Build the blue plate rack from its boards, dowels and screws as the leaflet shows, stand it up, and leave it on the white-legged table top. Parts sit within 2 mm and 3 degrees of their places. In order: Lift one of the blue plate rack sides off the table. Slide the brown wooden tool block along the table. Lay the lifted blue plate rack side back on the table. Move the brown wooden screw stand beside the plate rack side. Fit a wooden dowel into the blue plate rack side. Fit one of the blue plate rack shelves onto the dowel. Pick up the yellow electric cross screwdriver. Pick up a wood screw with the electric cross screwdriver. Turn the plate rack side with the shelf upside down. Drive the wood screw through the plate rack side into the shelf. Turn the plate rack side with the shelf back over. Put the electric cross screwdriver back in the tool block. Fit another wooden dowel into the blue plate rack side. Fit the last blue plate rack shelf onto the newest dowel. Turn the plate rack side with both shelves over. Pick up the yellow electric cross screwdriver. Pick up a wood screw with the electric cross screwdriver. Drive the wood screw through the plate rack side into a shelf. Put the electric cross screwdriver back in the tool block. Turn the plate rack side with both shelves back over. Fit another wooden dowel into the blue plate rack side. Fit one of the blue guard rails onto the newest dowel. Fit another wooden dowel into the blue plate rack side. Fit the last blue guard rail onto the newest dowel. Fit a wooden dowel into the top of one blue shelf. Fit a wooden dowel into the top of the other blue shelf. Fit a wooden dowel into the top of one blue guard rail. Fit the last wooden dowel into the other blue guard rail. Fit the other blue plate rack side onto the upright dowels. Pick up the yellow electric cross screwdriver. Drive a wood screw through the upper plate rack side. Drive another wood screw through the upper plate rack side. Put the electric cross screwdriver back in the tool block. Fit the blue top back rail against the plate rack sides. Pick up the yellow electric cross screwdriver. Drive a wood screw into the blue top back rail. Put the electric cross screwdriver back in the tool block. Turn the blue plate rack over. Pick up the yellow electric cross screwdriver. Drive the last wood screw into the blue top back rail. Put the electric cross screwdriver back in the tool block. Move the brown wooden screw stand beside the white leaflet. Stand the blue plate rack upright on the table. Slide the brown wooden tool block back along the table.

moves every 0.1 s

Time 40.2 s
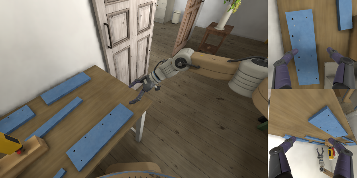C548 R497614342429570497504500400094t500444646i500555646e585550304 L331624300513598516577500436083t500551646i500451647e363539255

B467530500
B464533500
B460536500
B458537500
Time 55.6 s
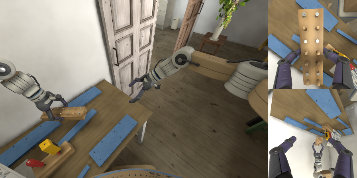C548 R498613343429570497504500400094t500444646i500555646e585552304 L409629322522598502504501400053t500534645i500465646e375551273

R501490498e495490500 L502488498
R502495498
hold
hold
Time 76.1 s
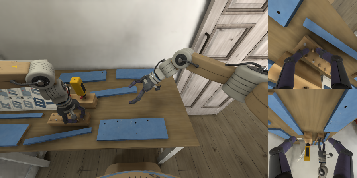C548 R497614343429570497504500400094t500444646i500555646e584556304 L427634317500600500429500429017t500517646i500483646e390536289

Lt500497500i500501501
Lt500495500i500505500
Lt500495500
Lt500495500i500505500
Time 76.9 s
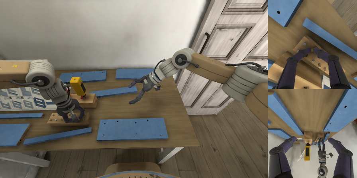C548 R497614343429570497504500400094t500444646i500555646e584556304 L427634317500600499429499429006t500511647i500488647e390536290

Lt500490495i500515493
Lt500486492i500521489
Li500520490
Lt500487494i500519491
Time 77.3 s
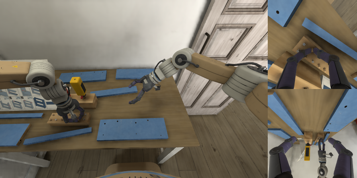C548 R497614343429570497504500400094t500444646i500555646e584556304 L427635316500600499429499429002t500509645i500491646e391537290

hold
hold
L501499499
L501498499
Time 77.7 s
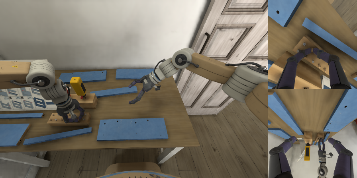C548 R497614343429570497504500400094t500444646i500555646e584556304 L427635317500600499429499429002t500509645i500491646e391536290

L501497499
L501495499
L500493498
L500493498
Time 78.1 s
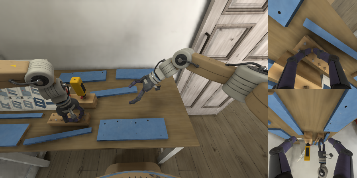C548 R497614342429570497504500400094t500444646i500555646e584556304 L427633316500600499429499429002t500509645i500491646e390536289

L500492499
L501491500
L501489499
L501489498
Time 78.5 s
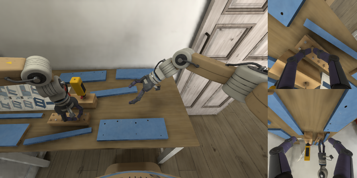C548 R498614342429570497504500400094t500444646i500555646e584556304 L427630316500600500429500429002t500509645i500491646e390534288

hold
L501497499
hold
hold
L501491499
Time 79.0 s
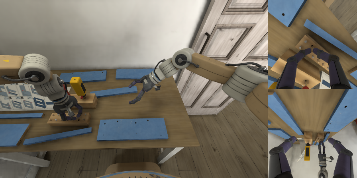C548 R497614342429570497504500400094t500444646i500555646e584556304 L427629316500600499429499429002t500509645i500491646e389533288

L503486499
L516489497
L530493496e520496513
L544492495e531495518
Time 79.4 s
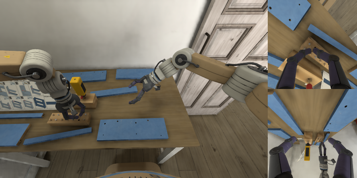C548 R498614342429571497504500400094t500444646i500555646e584556304 L434624316500600500429500429002t500509645i500491646e394531291

L551491495e537495519
L553501494
L549513494
L538521495
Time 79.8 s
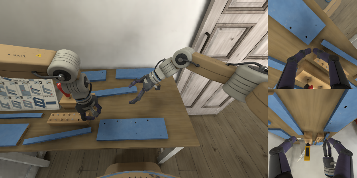C548 R497613342429570497504500400094t500444646i500555646e584556304 L455625314499600499429499429002t500509645i500491646e410531298

L525524497
L512516498
hold
L500499498t500489495i500516493
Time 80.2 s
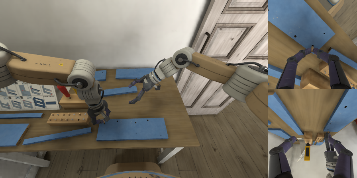C548 R497613342429570497504500400094t500444646i500555646e584556304 L462632313499600499429499429002t500509645i500491646e417537300

Lt500493497i500510496
L500499499t500494498i500508497
L498503499499500497500
L497507499499500495500
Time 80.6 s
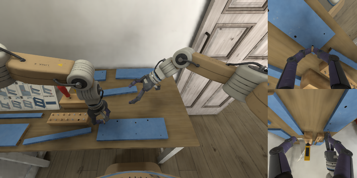C548 R497613342429570497504500400094t500444646i500555646e584556304 L462632313500600499429500429003t500510646i500490646e416538300

L497506499
L499504499
L500502499
L500502499
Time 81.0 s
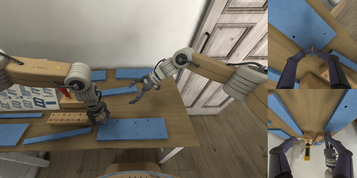C548 R497613342429570497504500400094t500444646i500555646e584556304 L461635313504600498429502429003t500510646i500490646e414540300

L500502499
L500502499
hold
Lt500492497i500510496
Lt500491496i500512495
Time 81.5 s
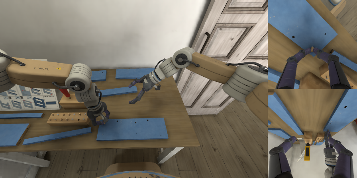C548 R497613342429570497504500400094t500444646i500555646e584556304 L461636313504600498429502429003t500509646i500490646e414540300

Lt500490495i500515494
Lt500492496i500512495
Lt500497499i500504499
L500498498t500501500i500499500
L500492498t500503500i500497500
L500487499t500505500i500495500
L500486499t500515500i500485500
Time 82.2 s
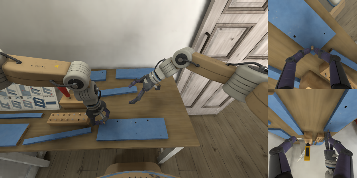C548 R497613342429570497504500400094t500444646i500555646e584556304 L461633313504600499429502429012t500514646i500486646e413539300

L500487498i500488500
L498492496499500502500
L495497494498500504500
L494499493497500505500
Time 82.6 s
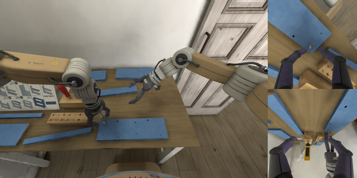C548 R497613342429570497504500400094t500444646i500555646e584556304 L460631312501600497429498429034t500526646i500475646e414537300

L494499493497500506500e512496503
L495500493497500506500e514494504
L496500493498500505500e512495502
L497501495e508495501
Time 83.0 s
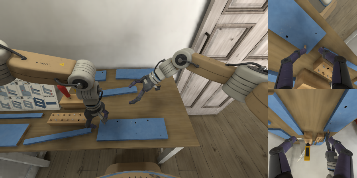C548 R497614342429570497504500400094t500444646i500555646e584556304 L457632309493599493430490429034t500526646i500475646e418535301

L498501498
L499503498
L500506498
L500508499
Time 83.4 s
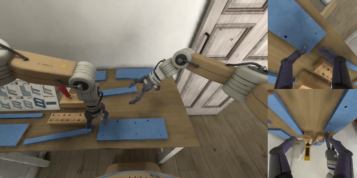C548 R497614342429570497504500400094t500444646i500555646e584556304 L457634309493600493430490429033t500526646i500477645e419535301

L500509498i500499501
L499510497i500497502
L498512496i500496503
Li500495504
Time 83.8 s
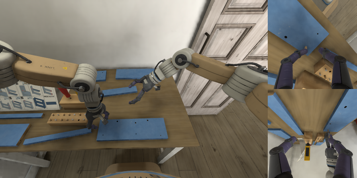C548 R497614342429570497504500400094t500444646i500555646e583556304 L458636310494600494430492429030t500526646i500479643e419537301

Li500493505
Li500492506
Li500491506
R501497497 L497506496t500507500i500482506
R509491490 L497499496t500519500i500466504
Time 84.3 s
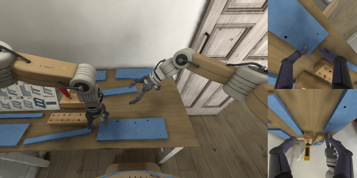C548 R498613342429570497504500400094t500444646i500555646e584556304 L457635310494600494430491429036t500530646i500478645e419537301

R518484482 L498491496t500529500i500448500
R526477475 L500485498t500535500i500433491
R531472470 L498480498499499501500t500523500i500470495
R533470467 L485481495500497502500t500513499i500498500
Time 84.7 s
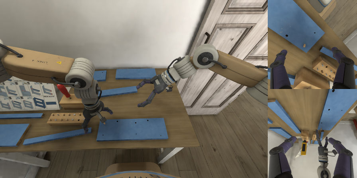C548 R510604331429571498503501400094t500444646i500555646e599555299 L456629309493599493431490429126t500567646i500419643e417533300

R533471468 L470485491501493503500i500512504e478486493
R533471468 L456486486501490504500i500510503
R531472469 L448489482502488505500e466485486
R526475473 L445493479502488506500e466485484
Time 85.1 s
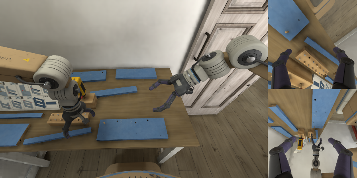C548 R524592318429571498503501400094t500444646i500555646e616551290 L436624303487599495443489418123t500570646i500431646e404527296

R521481478 L446497476502488506500e463492481
R512489487 L446502475502487506500e463501479
L446505476503487505500e462504475
L445508477503488505500
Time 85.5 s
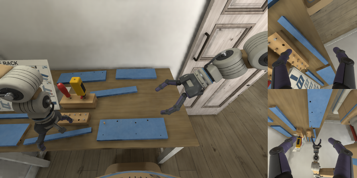C548 R528588314429570497504500400094t500444646i500555646e622548286 L413626293481598496461489409122t500570646i500431646e387525286

L445510478503488506500
L445512481504488506500
L444513485505487506500
L443513492505487506500
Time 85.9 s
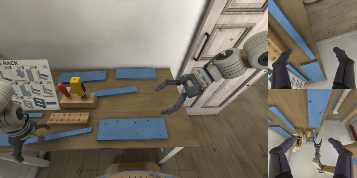C548 R528588314429570497504500400094t500444646i500555646e622548286 L389631286474597497480492402122t500570646i500431646e372531270

L443513499505488506500
R501499499e499501501 L444512508505488506500e484517471
Re499499501 L445510515505488505500e490516480
L454506518505490505500e496511491
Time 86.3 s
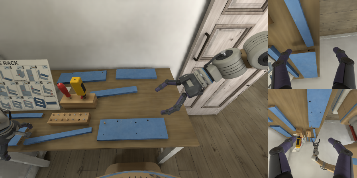C548 R529588314429570497504500400094t500444646i500555646e622549286 L365637290468595498498497400122t500570646i500431646e364538257

L465503519504493504500e499507499
L481500513
L494498505502499501500
hold
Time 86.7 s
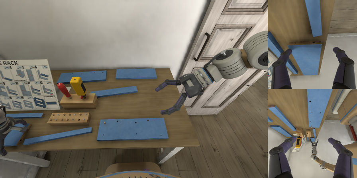C548 R529588314429570497504500400094t500444646i500555646e622548286 L357638294466594499503500400122t500570646i500431646e364539256

hold
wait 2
L501499500
L501499501
hold
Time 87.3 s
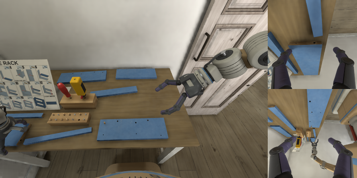C548 R529588314429570497504500400094t500444646i500555646e622548286 L357638295466594499503500400122t500570646i500431646e364539257

hold
L501498499
hold
R501497499 L501496499
R501491499e497497501 L501490499e500502498
R501482499e496491501 L501482499e499499495
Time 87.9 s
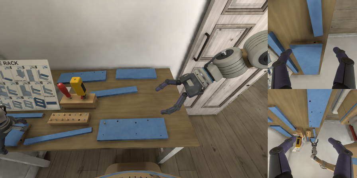C548 R529588314429570497504500400094t500444646i500555646e622549286 L358637295466594500502500400122t500570646i500431646e363541256

R500475498e496485502 L500476498e499493495
R500475498e496485503 L500474499e500492496
R501479499e496486502 L501477499e500492498
R501480499e497485501 L501479499e501490500
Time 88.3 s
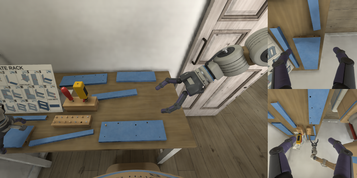C548 R529586315429570497504500400094t500444646i500555646e621551287 L358636296466594499503500400122t500570646i500431646e363546253

R501480499e497484501 L501480499e501489500
R501479499e497485501 L501479499e502490500
R501483499e497487501 L501483499e502492500
Re497493500 L501491499e502496501
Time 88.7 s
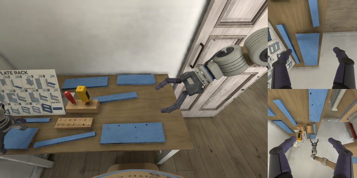C548 R529587315429570497504500400094t500444646i500555646e620553287 L358636296466594499503500400122t500570646i500431646e363549252

hold
L500498499500500501500
hold
hold
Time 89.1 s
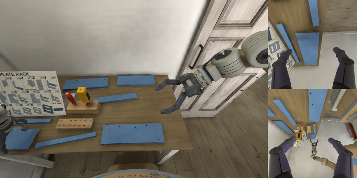C548 R529588315429570497504500400094t500444646i500555646e620554287 L357638296466594499503500400122t500570646i500431646e363551252

R501498498
B498497500
B494492500
B489486500
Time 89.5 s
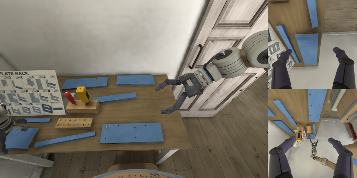C548 R529588315429571497504500400094t500444646i500555646e620554287 L358638296466594499503500400122t500570646i500431646e363551252

B483479500
B478473500
B475468500
B471463499
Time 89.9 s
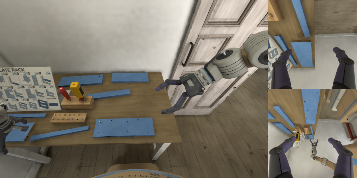C548 R529588315429570497504500400094t500444646i500555646e621554287 L358637296466594499503500400122t500570646i500431646e364551252

L501499500 B467458499
B464454500
B462452500
B460450499
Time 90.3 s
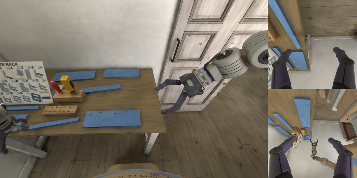C548 R529588315429570497504500400094t500444646i500555646e617554289 L358638296466594499503500400122t500570646i500431646e361551254

B460450499
B460450500
B461450500
B463453500
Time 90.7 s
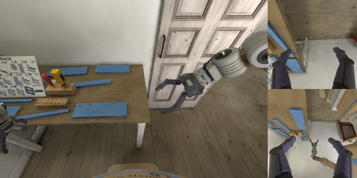C548 R529588315429570497504500400094t500444646i500555646e617554289 L358638296466594499503500400122t500570646i500431646e361551255

B465456500
B468460499
B472464499
B476470500
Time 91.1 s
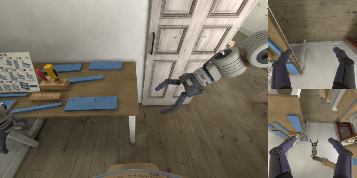C548 R528588315429570497504500400094t500444646i500555646e617554289 L357637296466594499503500400122t500570646i500431646e361551254

B481475500
B487482500
B491489500
B496495500
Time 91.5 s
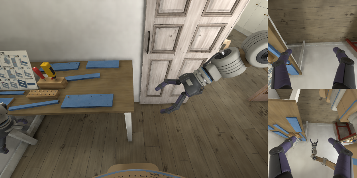C548 R528588316429570497504500400094t500444646i500555646e618554288 L357637296465594499503500400122t500570646i500431646e362551253

B501496500
B506493500
B511488500
B515482500
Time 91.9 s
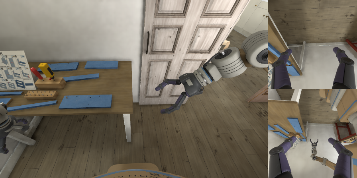C548 R529588316429571497504500400094t500444646i500555646e620554287 L358638296466594499503500400122t500570646i500431646e363551253

B518477501
B522472501
B526466500
B529462500
